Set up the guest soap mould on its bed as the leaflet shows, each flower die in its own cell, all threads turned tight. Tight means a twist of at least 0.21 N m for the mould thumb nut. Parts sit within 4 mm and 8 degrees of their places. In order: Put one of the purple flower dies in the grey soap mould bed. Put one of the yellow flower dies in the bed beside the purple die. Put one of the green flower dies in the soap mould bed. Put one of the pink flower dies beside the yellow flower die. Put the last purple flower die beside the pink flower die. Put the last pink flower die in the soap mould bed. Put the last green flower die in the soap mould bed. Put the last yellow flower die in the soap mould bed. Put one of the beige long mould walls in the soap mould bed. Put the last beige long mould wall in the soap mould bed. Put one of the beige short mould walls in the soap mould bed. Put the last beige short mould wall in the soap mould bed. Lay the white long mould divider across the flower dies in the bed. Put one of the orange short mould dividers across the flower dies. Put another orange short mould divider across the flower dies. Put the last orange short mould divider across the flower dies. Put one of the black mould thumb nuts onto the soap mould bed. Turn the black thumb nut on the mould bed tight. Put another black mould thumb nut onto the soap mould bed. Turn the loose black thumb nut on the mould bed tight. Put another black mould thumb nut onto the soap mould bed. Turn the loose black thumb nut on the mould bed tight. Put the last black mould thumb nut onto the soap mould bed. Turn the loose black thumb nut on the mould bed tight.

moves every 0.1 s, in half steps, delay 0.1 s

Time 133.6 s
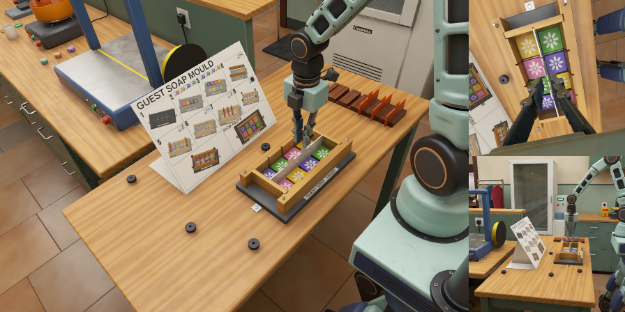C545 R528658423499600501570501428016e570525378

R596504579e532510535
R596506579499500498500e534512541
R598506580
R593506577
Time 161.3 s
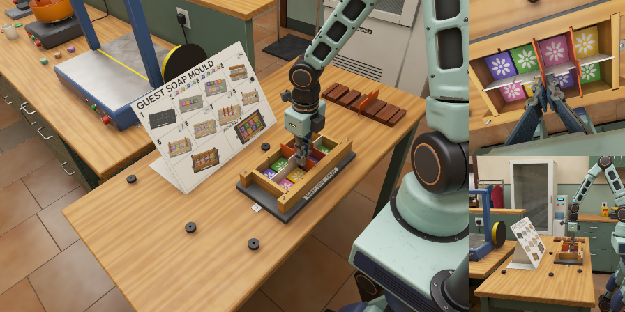C545 R528673417501600500572500570002e570531391

R499510498
R499510498
R500512500
R500512500
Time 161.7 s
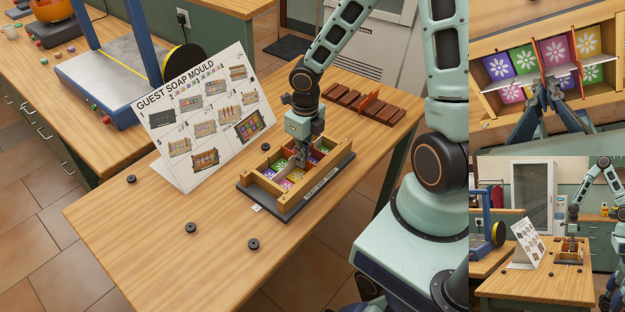C545 R528675417501600500572499570002e568532393

R500508500
hold
R500500500
hold
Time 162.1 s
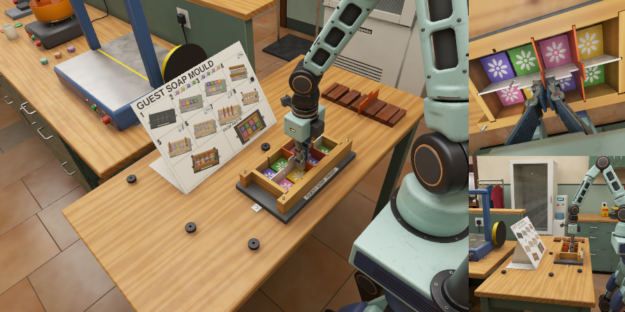C545 R528676417501600500572499570002e568533394

hold
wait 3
R500500500500500500510
hold
hold
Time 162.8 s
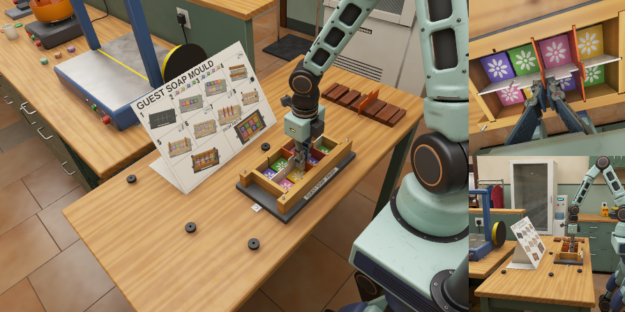C545 R528676417501600500572499570003e568533394

hold
R500494500
R500474500
R501448502
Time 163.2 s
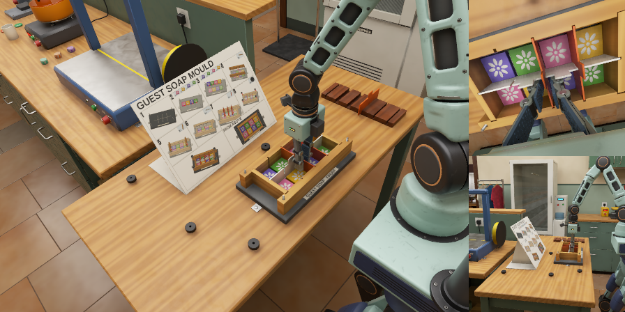C545 R528675417501600500572500570016e568532394

R503422503
R512410515500504500500
R538428546500520500500
R565456577498536501512
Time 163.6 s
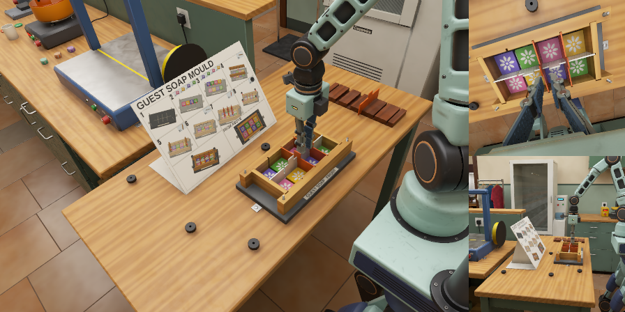C545 R530659419501600501574499568016e574526381

R580478595498550501500
R583492596500560500500
R580502595499562498500
R580506595499562498500
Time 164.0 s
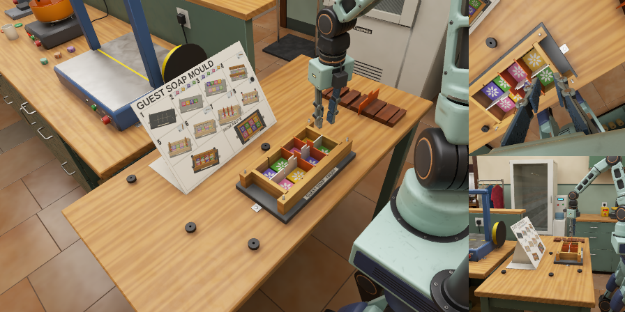C545 R548654439500600499594501534028e580526381

R580510595502562499500e524524551
R582512594502564499500e527526552
R582512594502564499500e521530554
R580514595501562497500e517534553
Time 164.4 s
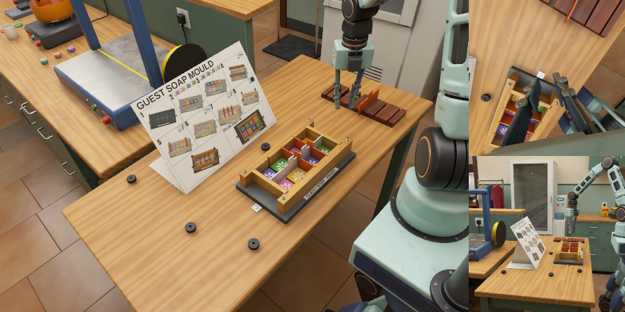C545 R566656459499600499599501486028e585531393

R580514595501562497500e517540555
R578516589502560499500e517542555
R571518581504554499500e514542550
R558522569503544497500e512540545
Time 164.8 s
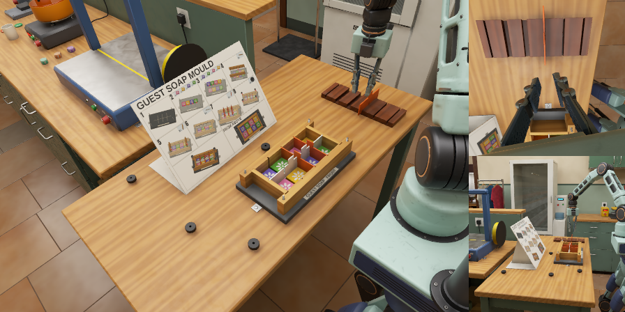C545 R584659479499600499582500443028e590540406

R538524546502528499500e508532535
R520522527502514499500e504520522
R508512510
hold
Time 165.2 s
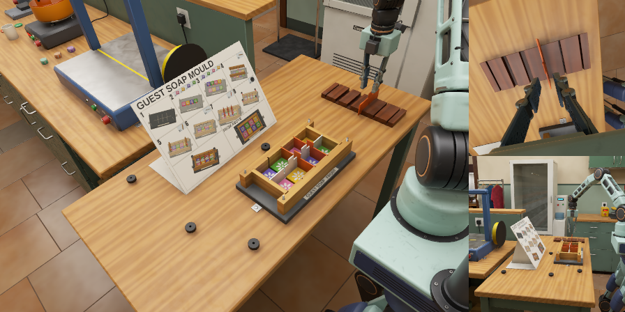C545 R592664488499600499570500428028e592548414

hold
hold
R500520500
R500540500
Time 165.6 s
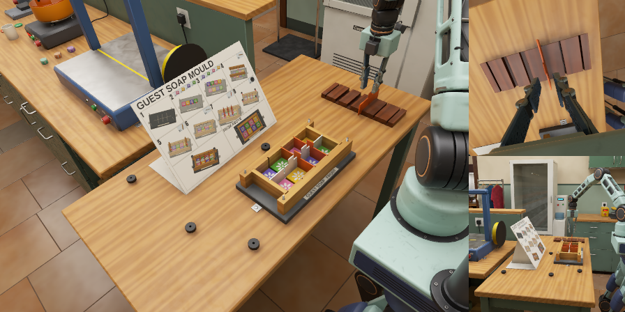C545 R592664488500600500570500428028e592548414

R500554500
R500558500
R500552500
R499540498
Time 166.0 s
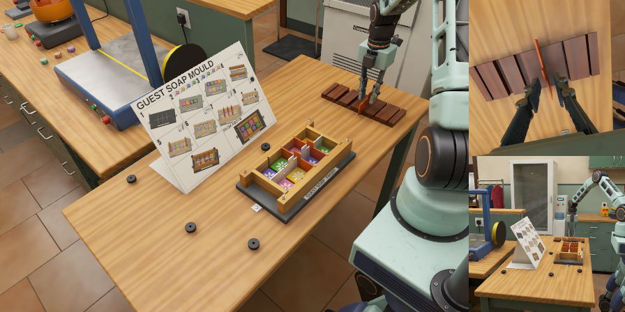C545 R592676488500600500570500428028e592552418

R499524498
R500510500500500500472
R500504500
hold
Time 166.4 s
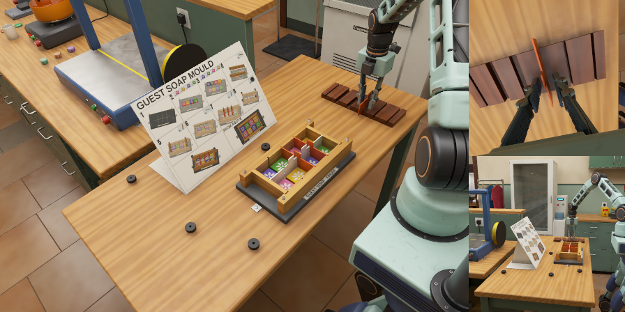C545 R592680488500600500570500428023e592555421

R500502500
hold
hold
hold
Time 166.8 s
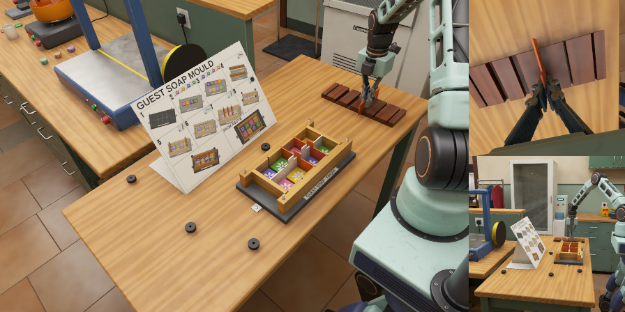C545 R592681488500600500570500428002e592556421

hold
R497478499
R494454494500496500500
R483428481500484500500
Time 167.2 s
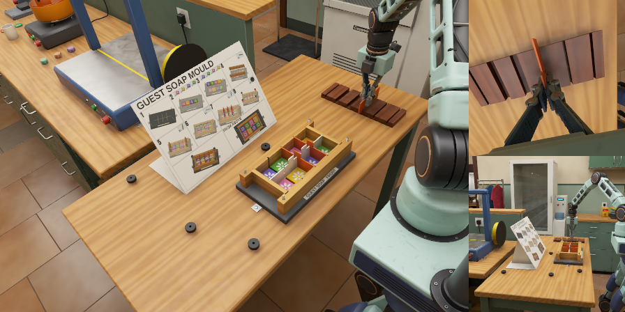C545 R592677488500600500570500429002e592555420

R470416464500472500500
R453420445500462500500
R437432425498456501500e490440429
R427454413498454501500e489448432
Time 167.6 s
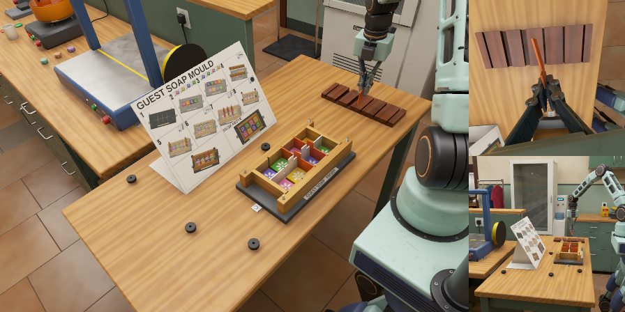C545 R583661478500600501585501447002e590542409

R423470408498454501500
R418482406498454501500
R417488404498452501500
R417490404498452501500
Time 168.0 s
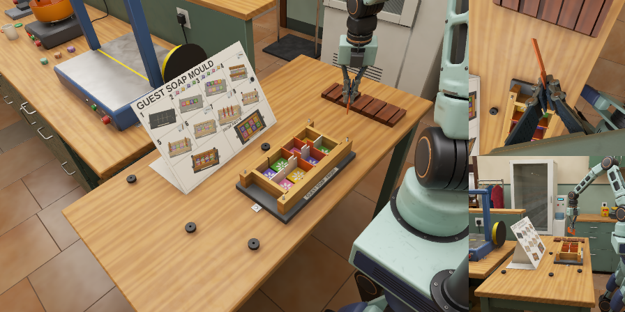C545 R566654458500600501598500480002e585531394

R417490404498454501500
R418492406498454501500
R415492405498452501500
R417490404498454501500
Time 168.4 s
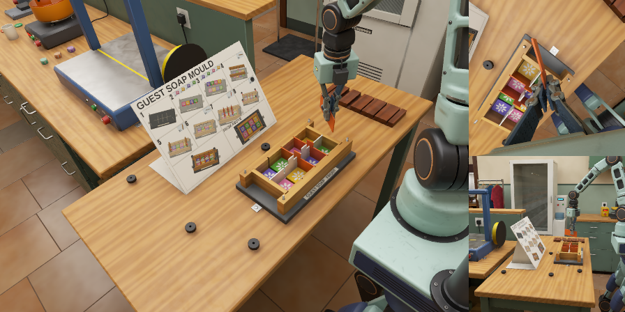C545 R547653437500600501599500517002e579526381

R418490406498454501500
R416492407498454501500
R418500412498456501500
R429526425498458501500e484506521
